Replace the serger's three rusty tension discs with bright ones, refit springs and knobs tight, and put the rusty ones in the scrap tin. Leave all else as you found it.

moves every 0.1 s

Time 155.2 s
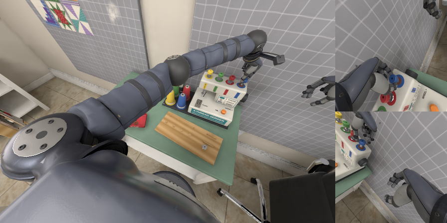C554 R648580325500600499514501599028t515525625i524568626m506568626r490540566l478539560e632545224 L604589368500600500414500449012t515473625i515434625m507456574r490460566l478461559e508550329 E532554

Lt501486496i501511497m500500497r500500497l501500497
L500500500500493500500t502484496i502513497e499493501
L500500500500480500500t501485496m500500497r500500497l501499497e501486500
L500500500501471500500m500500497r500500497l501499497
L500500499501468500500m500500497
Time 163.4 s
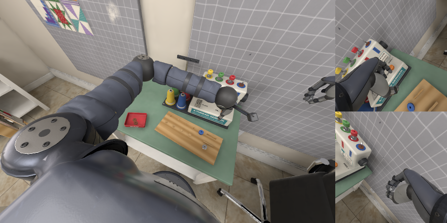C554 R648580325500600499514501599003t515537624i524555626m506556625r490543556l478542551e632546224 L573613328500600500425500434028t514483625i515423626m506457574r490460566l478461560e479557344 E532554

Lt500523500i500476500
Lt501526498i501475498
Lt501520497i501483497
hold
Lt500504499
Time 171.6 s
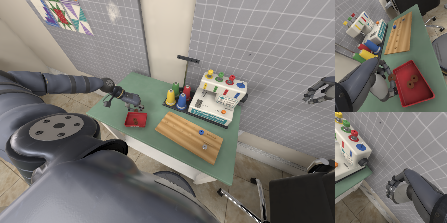C554 R648580325500600500514500599002t515538624i524554625m506556625r490543556l478542551e632546224 L453639353500600499400500497010t518471607i518436608m506455564r490459558l478459553e386545308 E532554

L496538500
L499528500
L500518500
Ri498494498m500496499 L500510499
L501504500501501500500
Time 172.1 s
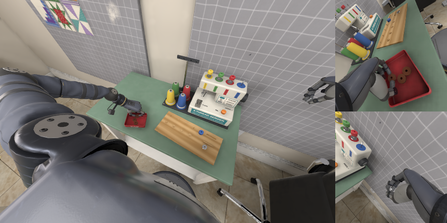C554 R648580325500600499514501599002t515538624i524554625m506556625r490543556l478542551e632546224 L451653353499600499400499498010t518471607i518436608m506455564r490459558l478459553e389550314 E532554

hold
L500499500
Rt500507498i499495498m500496498
L500500500t500499500i500503499
L500501500t499500500i500501500
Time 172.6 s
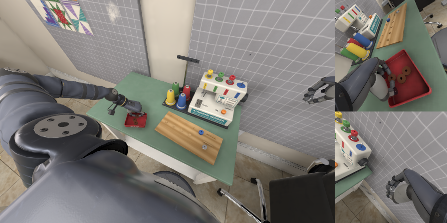C554 R648580325500600499514501599003t515537624i524554625m506556626r490543556l478542551e632546224 L452653353500600500400500499010t518471607i518436608m506455564r490459558l478459553e390550314 E532554

Rt501507498r500500501 L500497500t500502500i500498500
L500490499t500503500i500497500
L501480499t500504500i500495500
L503469499500501500500t499507501i499491500m500501504r500500502l500500502
L513468493500502500500t499506500m500500506r500501504
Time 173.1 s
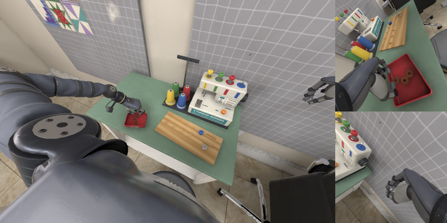C555 R648581325500600499514501599003t515537624i524554625m506556626r490543556l478542551e632546224 L452645353500600500400500499017t517476607i518431608m506456565r490459558l478459553e387547310 E532554

L530477484500504500500t499504499i499495499m500501507l500502505
L543488479500505500500t500501499m500500506r500500504
L548495477499506500500r500499503l501501504
L549499475499506499500r500500502
L548500475500507499500m500500501r500500502e517512523
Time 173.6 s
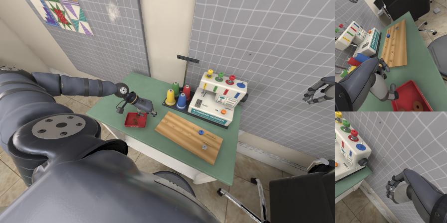C555 R648581325500600499514501599003t515537624i524554625m506556626r490543556l478542551e632546224 L474638341500600500400500509023t517480607i517426607m506456573r490459564l479461559e390550315 E532554

L548500475500507500500m500500501l500500501e523510527
L549499476500507500500r500501501e527512528
L548500475500508500500r500501501
L548500475500508500500
L548500475500508500500
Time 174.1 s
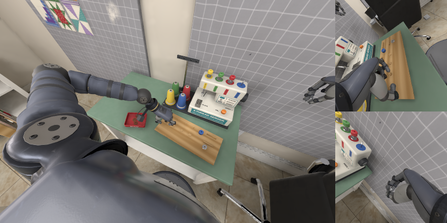C554 R648580325500600499514501599003t515537624i524554625m506556626r490543556l478542551e632546224 L501638327499600500403499524023t517480607i517426607m506456574r490460566l478461560e406557330 E532554

L549500475500508499500
L549500475500507499500
L548499475500507500500e549513520
L548499475500507500500e552511517
L548500475500507500500
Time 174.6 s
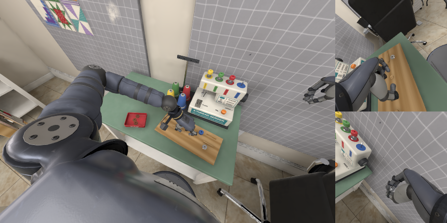C555 R648580325500600499514501599003t515537624i524554625m506556626r490543556l478542551e632546224 L528638313499600500407499538023t517480607i517426607m506456574r490460566l478461560e433566342 E532554

L548500475500507499500
L548500476500506499500
L542507478500505500500
L531519483500504500500
L518525490e523513495
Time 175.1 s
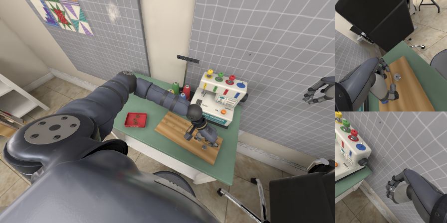C554 R648581325500600499514501599003t515537624i524554625m506556626r490543556l478542551e632546224 L551642301499600500412499548023t517480607i517426607m506456574r490460566l478461560e460574342 E532554

L506523497500501499500e510510496
L500515500
hold
hold
hold
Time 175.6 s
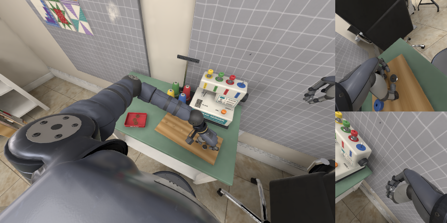C554 R648580325500600499514501599003t515537624i524554625m506556626r490543556l478542551e632546224 L553649300500600500413500548023t517480607i517426607m506456574r490460566l478461560e463577341 E532554

hold
L502506500
L503512500
L502512500
L501508500
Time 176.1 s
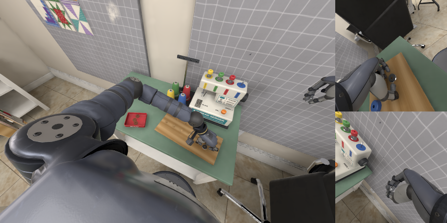C554 R648580325500600499514501599003t515537624i524554625m506556626r490543556l478542551e632546224 L554653300500600500412500548023t517480607i517426607m506456574r490460566l478461560e464579340 E532554

L501504500
hold
Li500500501
hold
Lt500495500i500503501
Li500504501
Li500505501
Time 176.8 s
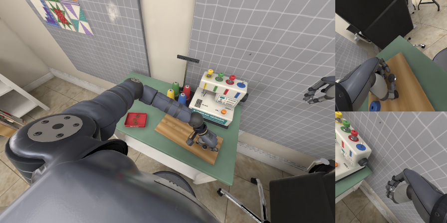C554 R648580325500600499514501599003t515537624i524554625m506556626r490543556l478542551e632546224 L555653300500600500413500548019t517477607i517429607m506456574r490460566l478461560e464579340 E532554

Rt502508498i498496499l500500501 Lt500497500i500505500
Li500505500
Li501505500
L499501500t501498500i501505501
Lt501497500i501504501
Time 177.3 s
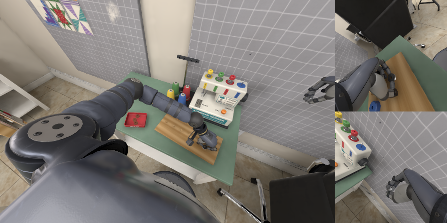C554 R648580325500600499514501599003t516537625i524555626m506556625r490543557l478542551e632546224 L555654300500600500412500548012t517473606i518436607m506456574r490460566l478461560e464579340 E532554

Li500500501
Lt500499499i500501499m500500499r500500499
Lt500498498i500503498m500500497r500500497l501500497
L500497500
L500491500t500497499i500505499m500500497r500500497
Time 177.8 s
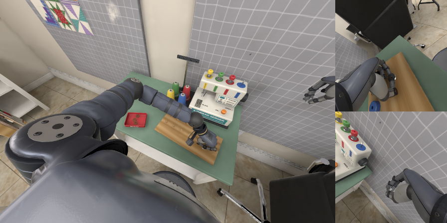C554 R648580325500600499514501599003t516537625i524555626m506556625r490543557l478542551e632546224 L554653300500600500412500548010t518472606i518437607m506456572r490460564l479461557e464579340 E532554

L500481501m500500497r500500497l501500497
L501473501500498500500m500500497
Rt500507498i499495498 L504464505500494501500m500500497r500500497
L508457511500491501500m500500497l500499498
L513457519500487501500e503477507
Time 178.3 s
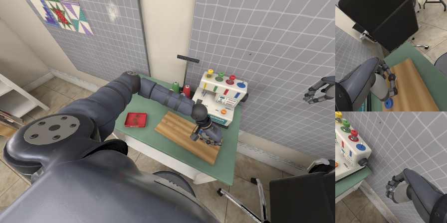C554 R648580325500600499514501599003t515537625i524555626m506556625r490543557l478542551e632546224 L556637303499600500409499541010t518471607i518437608m506456567r490460560l479461554e463572343 E532554

L518460525500485501500m500500497r500499498
L520464529500484501500
L520468529500483501500m500499498r500499499l500499499
L519469528500483501500
L518470527500484501500
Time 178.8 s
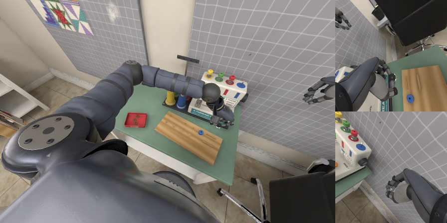C554 R648581325500600499514501599003t515537625i524555626m506556625r490543557l478542551e632546224 L567617318497600499401498511010t518471607i518437608m506455564r490459558l479459553e467562345 E532554

L518471526500484501500t499498498r500499499
L518472526500483501500e514480501
L518472525500483501500e515480500
L518472526501483501500
L518472526501483501500
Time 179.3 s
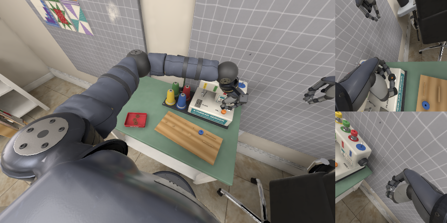C554 R648580325500600499514501599003t515537625i524555626m506556625r490543557l478542551e632546224 L577601332496600498402495479010t517471607i518437608m506455564r490458557l479459552e476553345 E532554

L518471526500483501500
L519471528500483501500
L521471531501484501500
L525475535501484501500
L527480537500484501500e534484484
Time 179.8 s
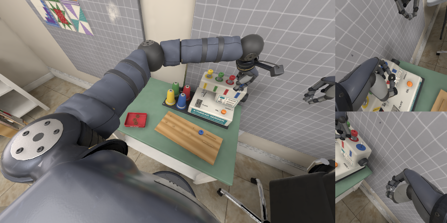C554 R648580325500600499514501599003t515537625i524555626m506556625r490543557l478542551e632546224 L589586349494600496414493449010t517471607i518437608m506455564r490458557l479459552e490544341 E532554

L528488538500487500500e537488481
L528495537501489500500
L524506532501493500500
L519514526501497500500
L511517516
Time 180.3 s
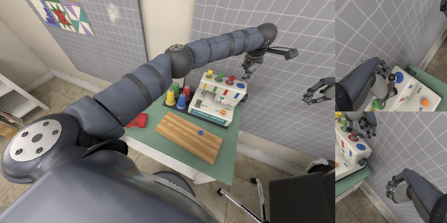C554 R648581325500600499514501599003t515537625i524555626m506556625r490543557l478542551e632546224 L602586367494600494425492435010t517471607i518437608m506455564r490458557l479459552e511542327 E532554

L504516506
L501511502
hold
Rt499507497 L500501500501500500500
hold
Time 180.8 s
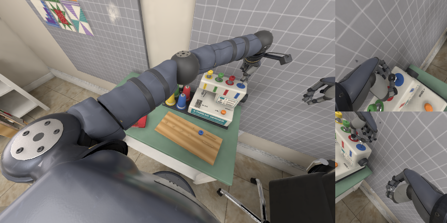C554 R648581325500600499514501599003t515537625i524555626m506556625r490543557l478542551e632546224 L603591369494600495425492435010t517471607i518437608m506455564r490458557l479459552e514545324 E532554

hold
hold
L499501501
Rt501508498r500500499 L499503501
Rl500500499 L500505501t499498499i501505497r499499500
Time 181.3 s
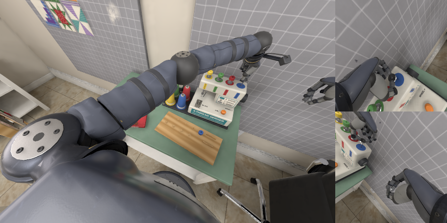C554 R648581325500600499514501599003t514537624i524554626m506556625r490543557l478542551e632546224 L603592369494600495425493435010t517471607i518437608m506455564r490458557l479459552e513545325 E532554

Rt501509498m500496498 L500507500
L500508499
Rm500495498 L500510500
Rt501509497 L500514500
L500515500
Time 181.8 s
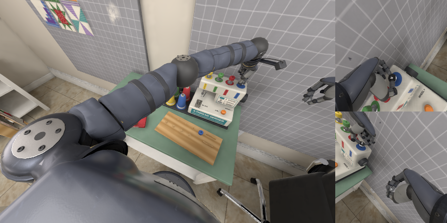C554 R648581325500600499514501599003t514537624i524554626m506556626r490543556l478542551e632546224 L603597369494600495425493435010t517471607i518437608m506455564r490458558l478459552e514548324 E532554

Rt501510497i499495498 L500512500
L499508500
Rm499494497
hold
L500500500
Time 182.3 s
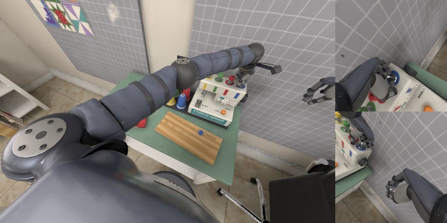C554 R648581325500600499514501599003t514537624i524554625m506556625r490543556l478542551e632546224 L603601369494600495425493435010t517471607i518437608m506455564r490458558l478459552e513550324 E532554

Rt501510497
L500500500500498500500t500499499i501502499
L500500500500496500500t500501500i500499500
L500496500t500502500i500498500
L500491499500499500500t499504500i499497500
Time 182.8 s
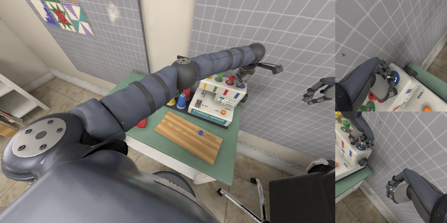C554 R648581325500600499514501599002t514537624i524554625m506556625r490543556l478542551e632546224 L603600369494600495427493432011t517472607i518436607m506455564r490458558l478459552e514550324 E532554

L500481500t499508501i498491500m500501503r500500502l500500502
L499472500t500507500i499492500m500501506r500502503l501502503
L497465493t500504499m500501507r501503504l501502503
L493462484500500499500m500500506r500502504l500501503e480480517
R495499504 L487473473501500499500i500499500m500500504r500501503l500500502e471482523
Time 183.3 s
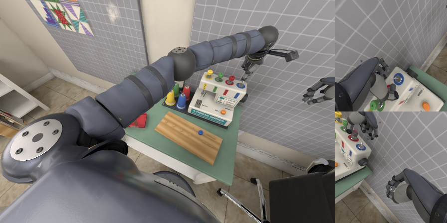C554 R648581325500600499514501599002t514537624i524554625m506556625r490543556l478542551e632546224 L602584366495600495427493432022t516480606i517427608m506457571r490460562l479461556e509542328 E532554

R490499509 L482491464m500500503l500500502e467493523
R484499515 L478505460500500499500r500500502l500500502e470500521
R477499522 L476515460r500500502e471506518
R471500528 L474526462501500499500l500500502e474511515
R467498533 L474532468r500499501
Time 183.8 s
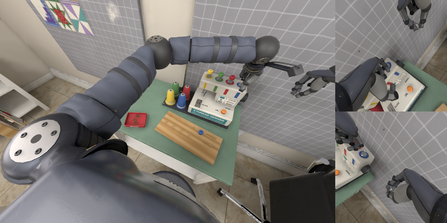C554 R638580335500600499514501599002t514537624i524554625m506556625r490543556l478542551e629545233 L590587345498600498427497431023t516480606i517427608m506457574r490461565l478461559e493541339 E532554

R464500534 L473538472500500499500r500499501
R464499535e485495531 L474540475500500499500
R464499534e482493533 L476538477501500499500
R464499534 L478534479e486519504
R464499534 L481529483e491513502
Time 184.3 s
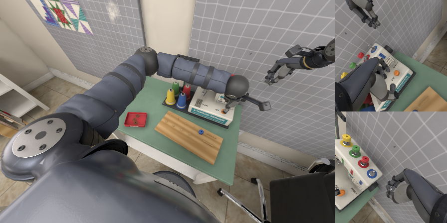C555 R618579354500600499514501599002t514537624i524554625m506556625r490543556l478542551e620542251 L576607332500600500427500431023t516480606i517427608m506457574r490460566l478461560e482551343 E532554

R465497534 L487520488e493510501
R469504528 L492513492e497508500
R478510521 L497505497500500500500
R487515513 L500501499
R495514505
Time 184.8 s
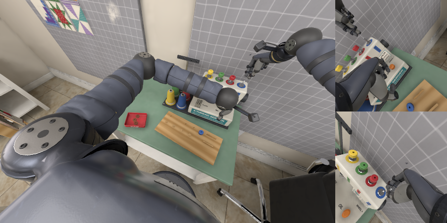C555 R604583368500600499514501599002t514537624i524554625m506556625r490543556l478542551e609543265 L573614328500600500427500431023t516480606i517427608m506457574r490460566l478461560e481555343 E532554

R499509501
R501504499
R500501499
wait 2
Lt501500501i500499502
Lt501504507i498494509
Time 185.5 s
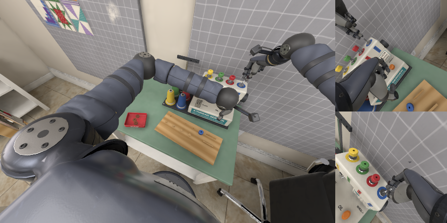C554 R604586368500600499514501599002t514537624i524554625m506556625r490543556l478542551e609544265 L573614328500600500427500431023t516480606i517427608m506457574r490460566l478461560e481555343 E532554

Lt502514516i498482516
Lt502525516i499476514
Lt498528510i500476507
hold
Li500493499
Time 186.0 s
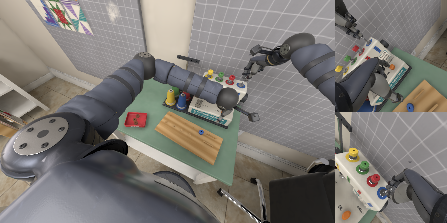C554 R604586368500600499514501599002t514537624i524554625m506556625r490543556l478542551e609544265 L573614328500600500427500431067t516509624i515396624m506457574r490460566l478461560e481555343 E532554

hold
Lt499501500
hold
Lt500494501i501503501
L496503499t500484501i500511502
R500501500 L492506497500498500500t500487501i500511502
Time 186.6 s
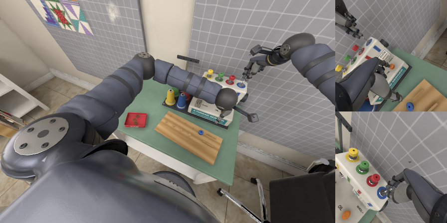C554 R604586368500600499514501599002t514537624i524554625m506556625r490543556l478542551e609544265 L571615328500600500428500431058t515502624i515401625m506457574r490460566l478461560e480555344 E532554

L487511495500496500500t500488500i500514501
R499502500 L482514494500494500500t500488500i500511500
R499503500 L479517494500491500500t500486500i500510500
R500503500 L477519493500489500500t500487500i500510500
R500502500 L476521492500489500500t500496500i500511500
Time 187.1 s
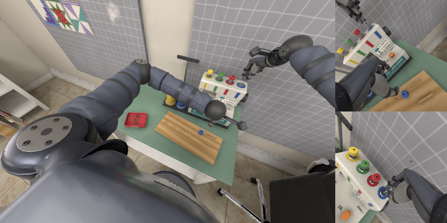C554 R604587368500600499514501599002t514537624i524554625m506556625r490543556l478542551e609545265 L561624324500600500439500421031t515484624i515418626m506457574r490460566l478461560e476561344 E532554

R500502500 L477523492500488500500t500498500i500505500e495514498
R500503500 L481526493500489500500t500499500i500505500
R500503500 L486528495500491500500t500498500
L491527497500493501500i500506499
L496524498i500501500
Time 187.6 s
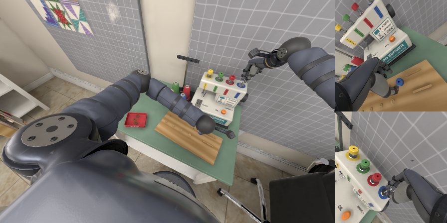C555 R604589368500600499514501599002t514537624i524554625m506556625r490543556l478542551e609546265 L553638321500600500454499411026t515482624i515426625m506457574r490460566l478461560e474571342 E532554

L499518499500499500500t500499500e502508497
L499513500i500498500e502504498
L500507500
L500502500
hold
hold
